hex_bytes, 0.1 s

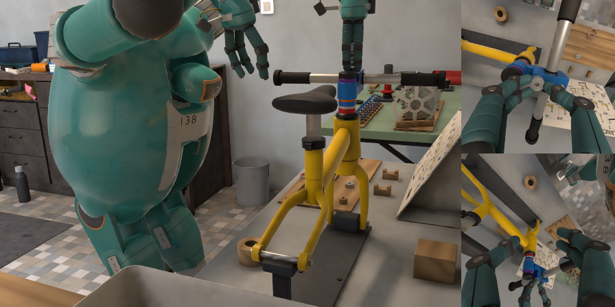R 38 131 968, 24 96 11, -44 0 90, 58, tips 0 -38 145, 12 37 147, -12 37 147. L 256 140 1053, -1 100 0, 28 0 96, 16, tips 0 17 145, 12 -17 147, -12 -15 146. Base. Camera 522, -2 30 95, 100 6 0

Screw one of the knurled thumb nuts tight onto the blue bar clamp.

8008008008008008008B28008008008008008008008008007F78007FF7FA802A7CFE8800800800800800800800800800800800800
